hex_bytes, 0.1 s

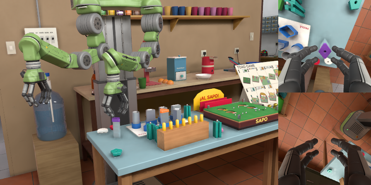R -457 235 1057, 0 100 0, 47 0 88, 34, tips 19 -25 146, 18 25 146, -18 25 146, -18 -25 146. L -124 315 1108, 1 100 0, -79 1 -61, 37, tips 19 27 147, 18 -27 146, -18 -26 147, -18 26 147. Base. Camera 1236, -1 20 98, 100 5 0

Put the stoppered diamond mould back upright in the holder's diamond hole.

800800800800800800BAF800800800800800800800800800800800800800800800800800800B3180080D8008007F380E8007E7802800819802800800800
